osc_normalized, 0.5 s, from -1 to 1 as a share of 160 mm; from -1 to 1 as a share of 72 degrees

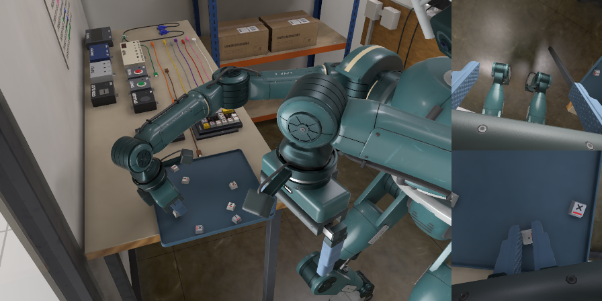R 534 -282 833, -35 0 -94, -2 100 1, 14. L 479 41 1047, 0 0 -100, 0 -100 0, 110. Base. Camera 714 264 1465, -38 -67 -64, -85 53 -4

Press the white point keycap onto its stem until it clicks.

[-0.438, -0.376, 0.173, -0.002, -0.005, 0.225, 0.83, 0.000, 0.000, 0.000, 0.000, 0.000, 0.000, -1.00, 0.000, 0.000, 0.000]
